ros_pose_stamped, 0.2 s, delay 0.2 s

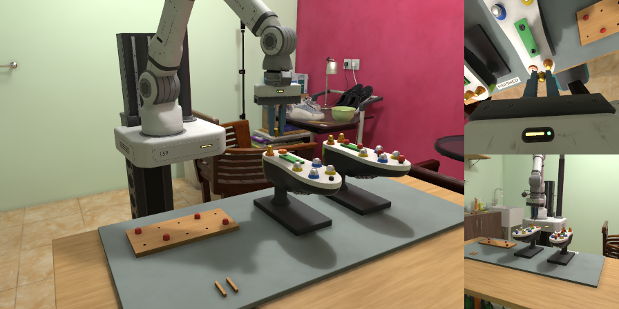R 526 141 227, -1 0 -100, -36 -93 1, 14. Base. Camera 1236 -423 445, -82 49 -30, 52 85 -2
pose: {position: {x: 0.5255, y: 0.1410, z: 0.2266}, orientation: {x: 0.983, y: -0.184, z: -0.006, w: 0.002}}
gripper: {position: 0.0145}
base: {forward: 0.0000, left: 0.0000, turn_left: 0.000}

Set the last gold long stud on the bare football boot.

pose: {position: {x: 0.5244, y: 0.1650, z: 0.1951}, orientation: {x: 0.983, y: -0.185, z: -0.007, w: -0.001}}
gripper: {position: 0.0000}
